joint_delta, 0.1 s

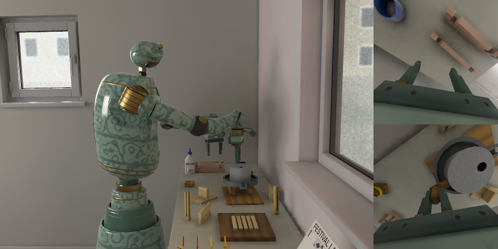R joints 71 -14 -58 48 82 -117 106, 551 65 157, 2 -1 -100, -28 -96 0, 19. L joints 25 50 -9 85 90 -116 -26, 451 489 94, 0 0 -100, -92 -40 0, 72. Torso joints 284. Base. Camera 344 -1809 597, -3 99 -14, 100 2 -2

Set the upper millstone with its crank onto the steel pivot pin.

R502488498474488506550481 L502499499499500499500500 B500500500
